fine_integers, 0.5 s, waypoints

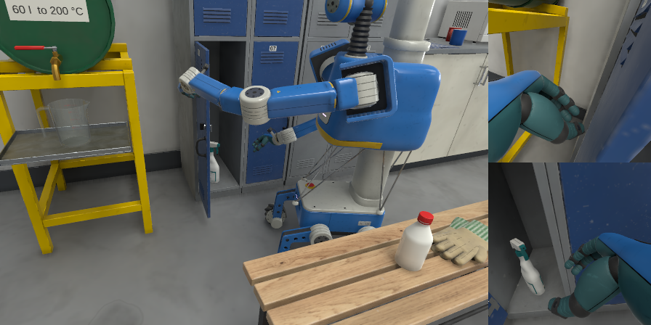R 376 -364 383, 74 2 -67, 3 -100 0, 52, tips 15 13 124, 21 81 126, 4 80 125. L 664 -175 714, -36 -69 -63, -88 47 -1, 12, tips 15 -33 125, 21 -60 125, 4 -61 125. Base. Camera 442 1166 1098, -1 -88 -47, -100 -2 5
37629,-36356,38321,-28592,-371,-12669,5238,1510,1322,12411,2054,8087,12575,384,8034,12534,66375,-17501,71389,11961,-19876,5769,1236,1506,-3317,12458,2112,-6031,12544,423,-6076,12494,0,0,0

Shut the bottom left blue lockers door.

37637,-36366,38305,-28590,-339,-12685,5286,1533,1262,12402,2018,8132,12527,321,8012,12515,59951,-20308,71331,13163,-19126,6401,1209,1515,-3334,12483,2107,-6007,12494,424,-6095,12502,1,-4,-2
